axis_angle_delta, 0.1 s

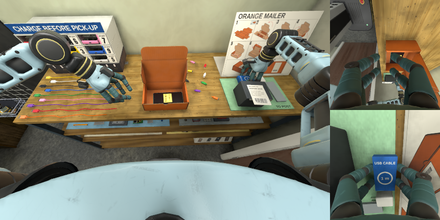R 576 -484 874, 0 0 -100, 100 -4 0, 43, tips 19 -29 131, 19 30 131, -19 29 131, -19 -29 131. L 384 149 1002, 1 -50 -86, 100 2 0, 22, tips 19 19 131, 19 -19 131, -19 -19 131, -19 19 131. Base. Camera 119 -2 1353, 48 -1 -88, -2 -100 0

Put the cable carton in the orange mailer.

right position: 0.0 0.0 2.2; gripper: 2.8; thumb: 0.0 0.7 -0.2; index: 0.0 -1.2 -0.3; middle: 0.0 -1.1 -0.2; ring: 0.0 1.2 -0.3
left position: 0.0 0.0 0.0; gripper: 2.2; thumb: 0.0 0.0 0.0; index: 0.0 0.0 0.0; middle: 0.0 0.0 0.0; ring: 0.0 0.0 0.0
base: 0.0 0.0 0.0
